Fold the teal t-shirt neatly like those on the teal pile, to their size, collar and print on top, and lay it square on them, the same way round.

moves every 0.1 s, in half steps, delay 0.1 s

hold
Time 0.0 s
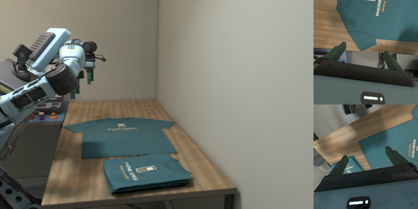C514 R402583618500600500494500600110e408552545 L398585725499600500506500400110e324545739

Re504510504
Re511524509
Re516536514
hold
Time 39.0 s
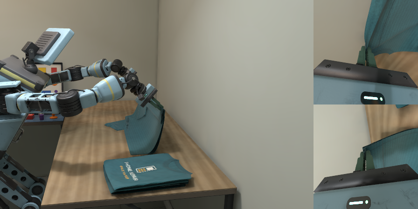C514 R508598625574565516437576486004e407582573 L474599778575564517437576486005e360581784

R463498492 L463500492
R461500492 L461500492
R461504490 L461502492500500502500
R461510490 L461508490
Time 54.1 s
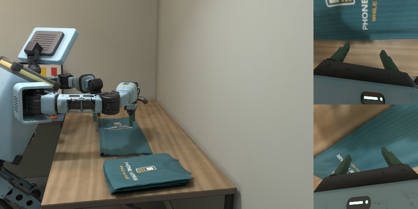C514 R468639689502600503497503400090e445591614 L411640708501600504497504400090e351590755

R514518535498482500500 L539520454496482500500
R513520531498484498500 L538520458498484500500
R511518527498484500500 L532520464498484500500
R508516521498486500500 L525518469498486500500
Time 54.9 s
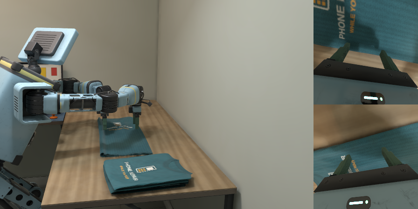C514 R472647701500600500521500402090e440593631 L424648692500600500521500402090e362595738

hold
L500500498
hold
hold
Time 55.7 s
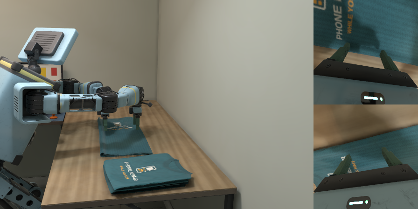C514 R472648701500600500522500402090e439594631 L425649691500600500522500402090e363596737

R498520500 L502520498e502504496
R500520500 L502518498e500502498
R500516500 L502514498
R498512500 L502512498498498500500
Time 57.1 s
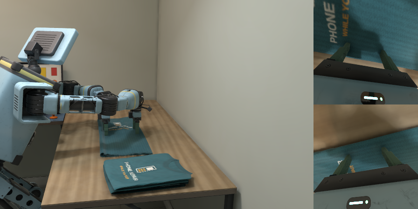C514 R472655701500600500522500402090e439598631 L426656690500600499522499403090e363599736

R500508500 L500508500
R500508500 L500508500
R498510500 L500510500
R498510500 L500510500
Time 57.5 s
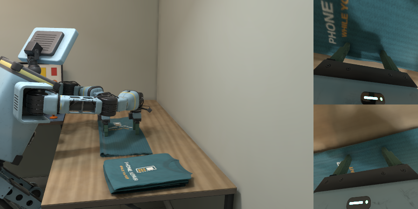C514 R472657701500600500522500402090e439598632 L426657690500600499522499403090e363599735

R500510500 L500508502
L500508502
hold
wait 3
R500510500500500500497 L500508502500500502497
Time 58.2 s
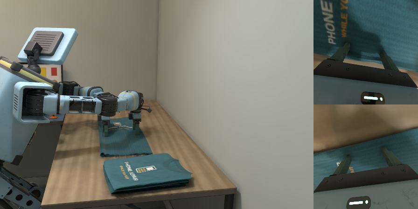C514 R472657701500600500522500402090e439599632 L426658690500600499522499403090e363600736

hold
L500508500502500500497
R500510500498498500497
L500508502500500502497
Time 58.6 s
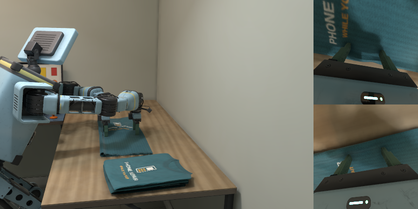C514 R472657701501600500522500402085e439599632 L426658690501600500522500403084e363600735

R500510500500500502497
L500508502500500500497
R500510498498500500497
L500510502500500502497
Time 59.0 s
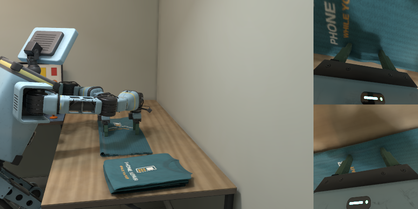C514 R472657701500600500522500402080e439599632 L426658690500600499522499403080e363600735

R500512500500500500497
L500508500502500500497
R500510498498500502497
L500508502500500500497
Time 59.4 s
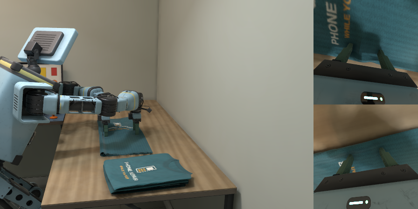C514 R472657701501600500522500402074e439599632 L426658690500600500522500403074e363600735

R500510500500500500497
L500508502500500502497
R500510498500500500497
L500510502500500502497
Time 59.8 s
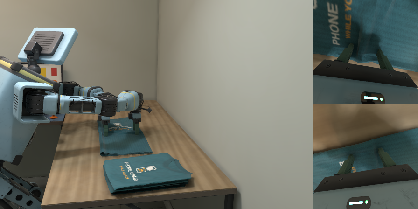C514 R472657702501600501522500402069e439599632 L426658690500600499522499403069e363600735

R500512498498500502497
L500508502500500500497
R500510500498500500497
L500508502502500500497
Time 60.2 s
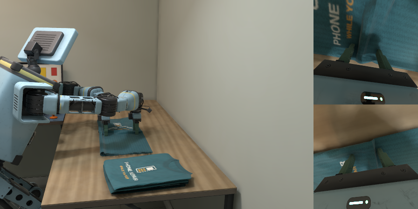C514 R472657701500600500522500403064e439599632 L426658690500600499522499402064e363600735

R502510498500500500497
L500510500500500502497
R500510498500500500497
L500508502500500502497
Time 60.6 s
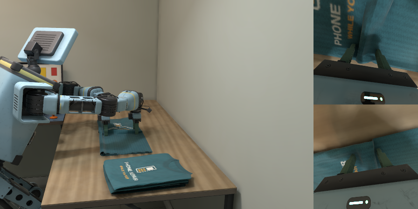C514 R472657701501600501522500403059e439599632 L426658690500600500522500402059e363600735

R502512500498500502497
L500508502500500500497
R500510500500500500497
L500510502500500500497
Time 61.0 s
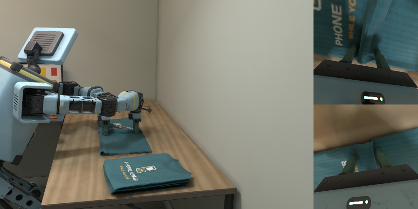C514 R472657702500600500522500403054e439599632 L426658690500600499522499402054e363600735

R502510498498500500497
L500508500500500502497
R500512500500500500497
L500508502502500500497
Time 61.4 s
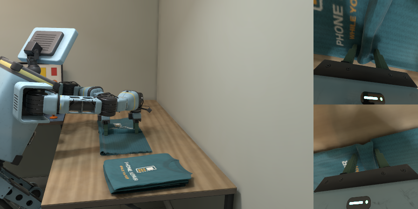C514 R472657702500600500523500403049e439599632 L426658690500600499522499402050e363600735

R502510498500502500497
L500510502500500500497
R500512498498500502497
L500508502500500502497
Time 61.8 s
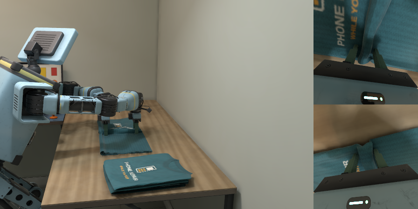C514 R472657701501600501522500402044e439599632 L426658690501600500522499402045e363600735

R500510500498500500497
L500510502500498502497
R500510498500500500497
L500508502500500500497
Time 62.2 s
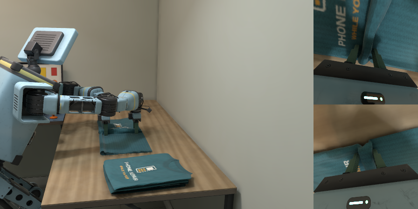C514 R472657702501600500522500402039e439599632 L426658690500600499522500403040e363600735

R502512498500500500497
L500508500500500500497
R502510498498500502497 L500510500
L500510502500500502497
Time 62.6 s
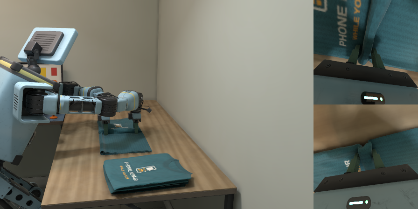C514 R472657701501600501522500402034e439599631 L426658690500600499522499402035e363600735

R500510500498500500497
L500508500500500500497
R502512500500500500497
L500510502500500502497
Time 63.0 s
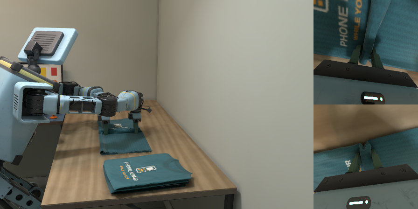C514 R472657702500600500522500402029e439599632 L426658690500600499522499402030e363600735

R500510498500500500497
L500508502500500500497
R502510498498500500497
L500508500500500500497
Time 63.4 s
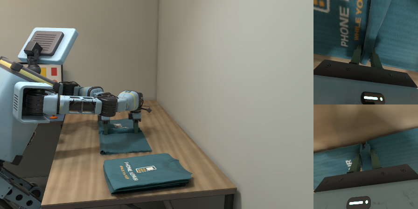C514 R472657701501600501522500402025e439599632 L426658690500600499522499402026e363600735

R502512500500500500497 L500510500
L500510500500500502497
R500510498498500500497
L500508500500500502497
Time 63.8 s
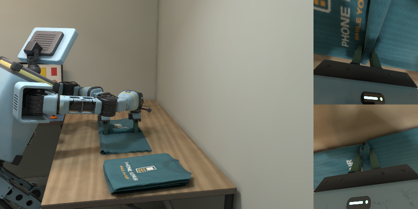C514 R472657702501600501522500403020e439599632 L426658690500600499522499402023e363600735

R502510500500500502497
L500508500500500500497
R502510498498500500497
L500510502500500500497
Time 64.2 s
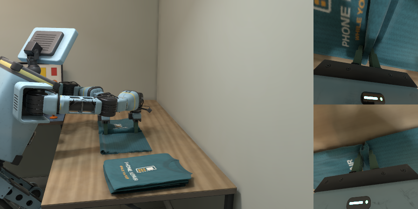C514 R472657702500600501522501403016e439599632 L426658690500600500522500402019e363600735

R500512498500500500497
L500508500500500502497
R502510498498500500497
L500508500500500500497
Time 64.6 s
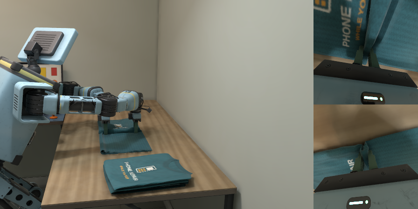C514 R472657702500600501522501403013e439599631 L426658690500600500522500402015e363600735

hold
L500508500500500500497
hold
hold
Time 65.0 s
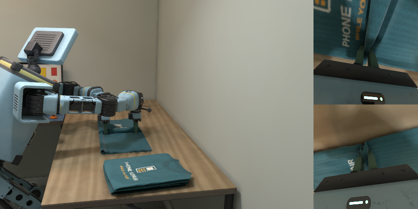C514 R472657702500600500523500403013e439599632 L426658690501600500522500402013e363600735

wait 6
R502510498500502500493 L500508500500500502494
R502510498500502500493 L500508500500500502494
R502510498500500500494 L500508500498500502494
R502510498498500500495
R500506500500500500495 L500506502500500500500
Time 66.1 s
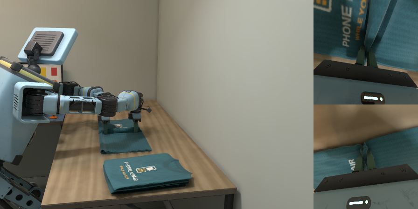C514 R472657702500600501522501402009e439599632 L426658690500600500522500402008e363600735

R500502502502500502500 L498500504504500502500
R500492502504500502500 L499490506506498503500
R501480506508500503500 L497480510508498503500
R501468510512500503500 L496468515512500503500
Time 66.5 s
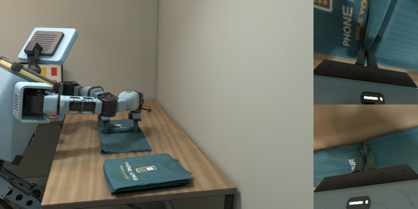C514 R472656702500600502522502402008e439599631 L425657691499600502522502403008e363599735

R500462514515500504500 L494460517515502504500
R498458518517500504500 L494458521517500504500
R498458520517500504500 L495458525517500504500
R496458523517500504500 L493458527517500504500
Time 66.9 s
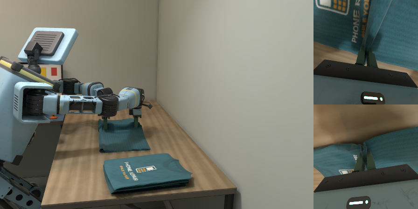C514 R471649705497599512521513403008e440597628 L424649695496599512522513403008e364594734

R495458525516500502500 L493458527517500504500
R495458527516500502500 L493458527517500504500e500462498
R495458529517500504500 L493458529517500504500e498450498
R493460531519500504500 L494460533517500504500e496446498
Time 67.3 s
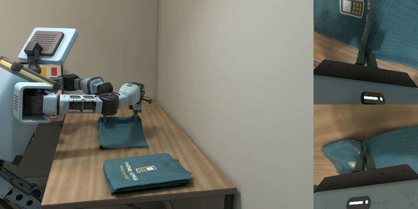C514 R470639710495597524521524405008e441595627 L423640700494597524521525406008e365587733

R494462535519500504500 L494460533517500504500e496450496
R494462535517500504500e496496504 L492460535517500504500e494452497
R492462539516500502500e497488512 L492462535517500504500e496456500
R490464539516500502500 L492464537517500504500e492462499
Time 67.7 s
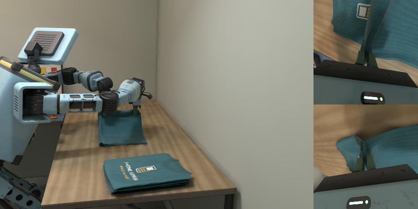C514 R469631717491593536520537409008e441593629 L422631708491593536520537409008e364575733

R490464539516500502500 L494464535514500502500e490454497
R494478533512500503500 L493476531512500503500e492464497
R495480527510500503500 L495480525510500503500e494474497
R496484519508500501500 L496486517e497478494
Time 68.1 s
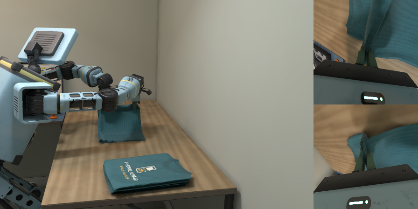C514 R467624725490589545519547413008e439591632 L420624715489588546519547414008e362567732

R497492510 L499490510504500502500e495482494
R498496504504500500500
R500498502
hold
